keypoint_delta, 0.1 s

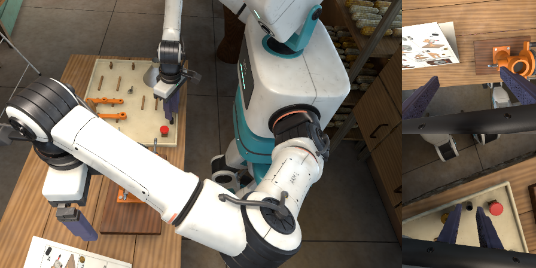R -55 771 661, 0 100 0, -48 0 -88, 31. L -169 524 224, 0 100 0, -6 0 100, 128. Base. Camera 835, 5 80 60, 100 -6 0

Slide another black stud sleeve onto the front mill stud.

R500520500499499500499499500 L500500500 B500500500
